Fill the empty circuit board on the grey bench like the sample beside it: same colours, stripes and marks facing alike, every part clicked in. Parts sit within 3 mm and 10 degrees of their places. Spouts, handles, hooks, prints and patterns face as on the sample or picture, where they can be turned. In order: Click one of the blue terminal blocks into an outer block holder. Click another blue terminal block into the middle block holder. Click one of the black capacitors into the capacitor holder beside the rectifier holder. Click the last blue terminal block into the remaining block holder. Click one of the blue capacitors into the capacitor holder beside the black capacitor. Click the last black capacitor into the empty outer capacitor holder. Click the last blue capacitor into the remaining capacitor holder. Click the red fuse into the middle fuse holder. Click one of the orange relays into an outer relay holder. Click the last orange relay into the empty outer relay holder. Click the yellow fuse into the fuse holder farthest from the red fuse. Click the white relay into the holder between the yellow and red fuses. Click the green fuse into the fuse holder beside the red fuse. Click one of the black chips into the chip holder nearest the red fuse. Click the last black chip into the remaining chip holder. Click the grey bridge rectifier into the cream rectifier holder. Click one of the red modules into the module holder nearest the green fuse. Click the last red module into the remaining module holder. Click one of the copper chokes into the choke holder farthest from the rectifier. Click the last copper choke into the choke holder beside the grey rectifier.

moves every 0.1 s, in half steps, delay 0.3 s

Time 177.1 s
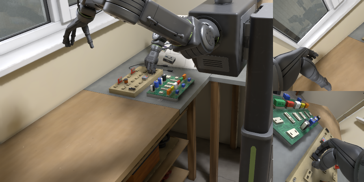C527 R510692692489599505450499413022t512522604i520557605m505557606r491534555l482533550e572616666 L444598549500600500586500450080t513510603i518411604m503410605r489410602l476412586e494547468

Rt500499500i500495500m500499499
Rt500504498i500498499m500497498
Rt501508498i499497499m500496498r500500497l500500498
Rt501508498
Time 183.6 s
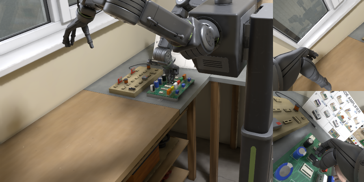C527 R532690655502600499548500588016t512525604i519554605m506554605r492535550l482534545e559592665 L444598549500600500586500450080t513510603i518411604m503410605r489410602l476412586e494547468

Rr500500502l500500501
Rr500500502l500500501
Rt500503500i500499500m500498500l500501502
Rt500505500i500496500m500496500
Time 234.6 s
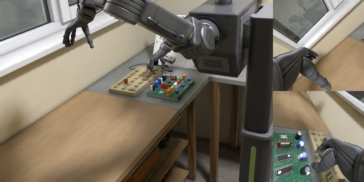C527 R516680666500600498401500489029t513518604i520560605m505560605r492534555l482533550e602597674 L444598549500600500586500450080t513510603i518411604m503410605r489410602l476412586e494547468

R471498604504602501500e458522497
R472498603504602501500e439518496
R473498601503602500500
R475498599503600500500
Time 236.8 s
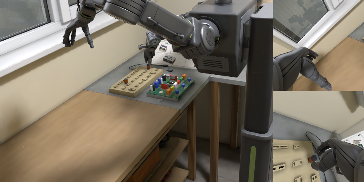C527 R504685707500600499475501597029t513518604i520560605m505560605r492534555l482533550e579608671 L444598549500600500586500450080t513510603i518411604m503410605r489410602l476412586e494547468

hold
R501500498
hold
hold
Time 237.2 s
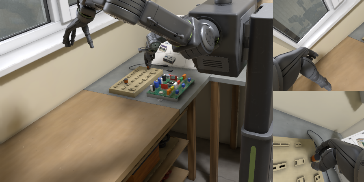C527 R504688708500600499475501597029t513518604i520560605m505560605r492534555l482533550e577610670 L444598549500600500586500450080t513510603i518411604m503410605r489410602l476412586e494547468

Rt500505500i500495500m500495500
hold
Rt500505500i500495500m500495500
Rt500504500i500495500m500495500
Rt500504500i500495500m500495500
Rt500504500i500495500m500495500
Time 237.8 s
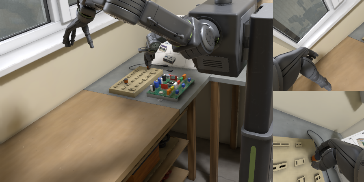C527 R504689708500600500475500597023t513522605i520557605m505557605r492534555l482533550e577610670 L444598549500600500586500450080t513510603i518411604m503410605r489410602l476412586e494547468

Rt499500500i500499500m500499500
Rt500505499i500498499m500498499
Rt500510497i499496498m500496498r500500498l501500498
Rt501511496i499495498
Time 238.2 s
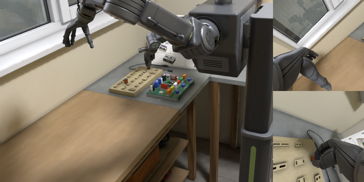C527 R504689708500600500475500597015t513525605i520553606m505552606r492534555l482533550e577610670 L444598549500600500586500450080t513510603i518411604m503410605r489410602l476412586e494547468

R501492498t501511497i499494499m500494498r500500498
R501478498r500500498l500500498
R504458483500492500500i499494498r500500498e516472511
R509440460500476500500r500500498l500500498
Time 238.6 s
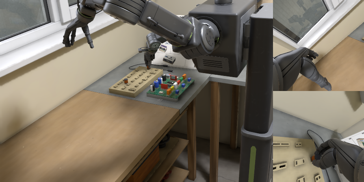C527 R504689708500600500475500597013t513526604i520552605m505552605r492534554l482533548e577610670 L444598549500600500586500450080t513510603i518411604m503410605r489410602l476412586e494547468

R516442428500458500500
R523458401500442500500r500500498l501501498
R525476383500432500500
R527490375500426500500
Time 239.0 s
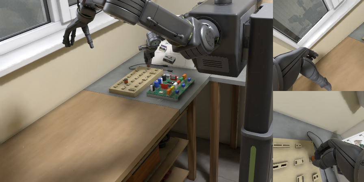C527 R504684706500600500471500596013t513526604i520552605m506551605r492534551l482533546e580607671 L444598549500600500586500450080t513510603i518411604m503410605r489410602l476412586e494547468

R526496369498424499500r500501498l500500498
R527498367497424500500e548488504
R527498367497424500500e535488502
R527498367497422500500
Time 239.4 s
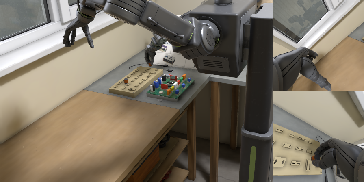C527 R508678690500600501441500581013t513526604i520552605m506551605r492534550l483534544e591603674 L444598549500600500586500450080t513510603i518411604m503410605r489410602l476412586e494547468

R527498367498422499500r500501499l500501500
R527500367498422499500
R526500369498424499500
R526502369497424500500
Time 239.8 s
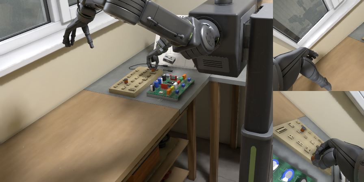C527 R511678669500600500414500551013t513526604i520552605m506551605r492535548l482534543e598602674 L444598549500600500586500450080t513510603i518411604m503410605r489410602l476412586e494547468

R525512373497426500500
R525530381499430502500e467506499
R519542403500442500500e462514498
R514548434500462500500e463518496
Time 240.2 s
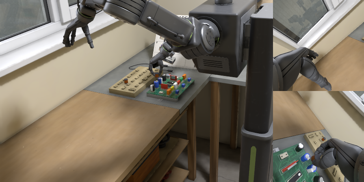C527 R515678649501600500401501512013t513526604i520552605m506551605r492536547l482535543e599601674 L444598549500600500586500450080t513510603i518411604m503410605r489410602l476412586e494547468

R508540464498480499500e475516497
Re487510498
hold
hold
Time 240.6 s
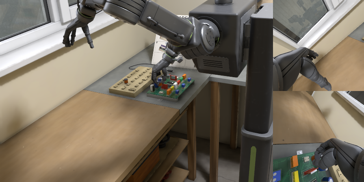C527 R517684632500600500402500478013t513526604i520552605m506551605r492536547l482535543e595603674 L444598549500600500586500450080t513510603i518411604m503410605r489410602l476412586e494547468

R503500500
hold
hold
hold
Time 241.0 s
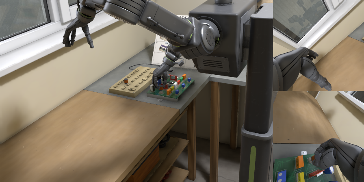C527 R518687631501600500403500475013t513526604i520552605m506551605r492536547l482535543e593604674 L444598549500600500586500450080t513510603i518411604m503410605r489410602l476412586e494547468

hold
R502500501
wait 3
R501502498502500501500
R502504497
R502508497t502511497i500496499m499494497
R501510498
R501512498
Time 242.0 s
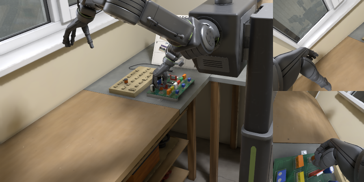C527 R518687631501600500403500475013t513526604i520552605m506551605r492536547l482535543e593605674 L444598549500600500586500450080t513510603i518411604m503410605r489410602l476412586e494547468

R503512500
hold
R503504500
R501502498
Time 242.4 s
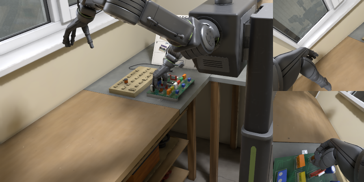C527 R518689631500600500403500475012t514526605i520552605m505551605r492536547l482535543e593606673 L444598549500600500586500450080t513510603i518411604m503410605r489410602l476412586e494547468

hold
hold
R503506500t500514495i499493498
R503512500t501523491i498489496m500490495
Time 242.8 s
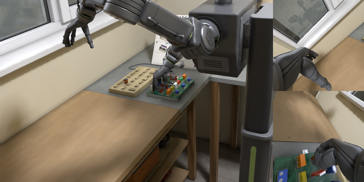C527 R518690631500600500403500475012t514526605i520552605m505551605r492536547l482535543e593607673 L444598549500600500586500450080t513510603i518411604m503410605r489410602l476412586e494547468

R501520498t502528487i497486495m500487494
R501528498t503528487
R503528500
hold
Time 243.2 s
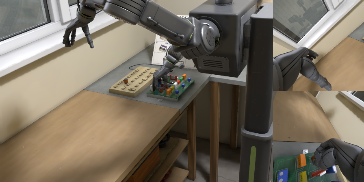C527 R518690631500600500403500475011t513527604i520551605m505551604r492536547l482535543e593607673 L444598549500600500586500450080t513510603i518411604m503410605r489410602l476412586e494547468

R503512500i498487495
R503500500
R503496500
R503498500
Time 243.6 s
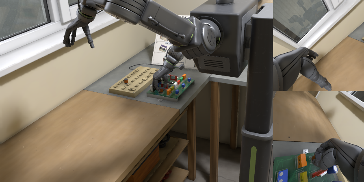C527 R518691631499600500403499475011t513527604i519550605m505550604r492536547l482535543e592608673 L444598549500600500586500450080t513510603i518411604m503410605r489410602l476412586e494547468

hold
hold
hold
hold
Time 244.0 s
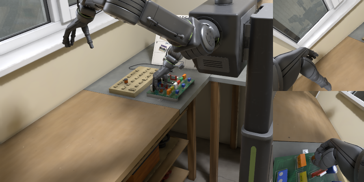C527 R518691631500600500403500475011t513527604i519551605m505551605r492536547l482535543e593607673 L444599549500600500586500450080t513510603i518411604m503410605r489410602l476412586e494547468

Rt502522492i499489496m499490495
Rt500508498i500496499m500496499
Rt500499500i500501500m500501500
Rt500499500i499502500
Rt500498500i499502500m500502500
Rt500498500i499502500m500503500
Rt500495500i500506500m500507500r500500501l500500501
Rt500494500i500508500m500509500r500499504l501498502
Ri501505500m500506500r500499503l500498504
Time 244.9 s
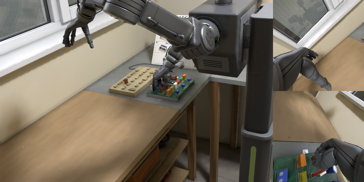C527 R518691631500600500403500475016t513525604i520553605m505552605r492536547l482535543e593607673 L444598549500600500586500450080t513510603i518411604m503410605r489410602l476412586e494547468

Rm500502500r500499506l500499503
R501496498l500500502
R501484498l500500501
R500470500l500500501
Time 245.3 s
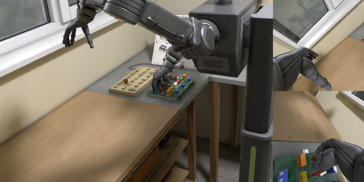C527 R518691631500600500403500475029t513519604i519560605m505561605r492535550l482533545e593607673 L444598549500600500586500450080t513510603i518411604m503410605r489410602l476412586e494547468

R493446507500504500500r500500501l500500501
R479432517500510500500l500500501
R452442534500522500500l500500501
R427466552500532500500l500500501e455484498
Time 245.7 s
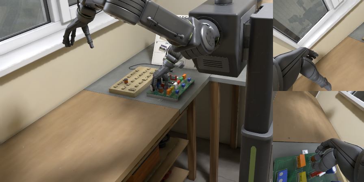C527 R518689631500600500403500475030t513518604i520560605m505561605r492534555l482533547e593606673 L444598549500600500586500450080t513510603i518411604m503410605r489410602l476412586e494547468

R407486564500540500500l501500502
R398494573500544500500
R395496573500546500500
R394496575500546503500
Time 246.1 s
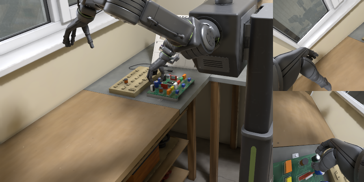C527 R512680635500600500401500484030t513518604i520560605m505561605r492534555l482533548e591602674 L444598549500600500586500450080t513510603i518411604m503410605r489410602l476412586e494547468

R395498573500546503500e423510478
R395498573500546503500e419512473
R398498573502546501500e415510468
R404500567502544501500e416514463
